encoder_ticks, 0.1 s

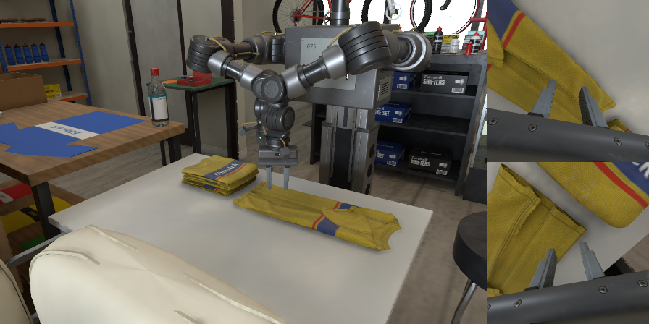R joints 94 9 -114 123 -68 -9 58, 371 -88 89, -1 0 -100, -59 -81 1, 37. L joints 98 2 -118 92 -62 7 33, 503 41 102, 0 0 -100, 55 -83 0, 37. Torso joints 727. Base. Camera 1305 569 560, -72 -59 -37, -62 78 -3
3115,2145,750,3447,1272,1946,2707,37,3167,2068,702,3093,1344,2133,2429,37,727,0,0,2048

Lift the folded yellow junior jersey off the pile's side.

3110,2140,747,3450,1273,1939,2659,42,3159,2014,692,3029,1354,2155,2342,42,727,0,0,2048
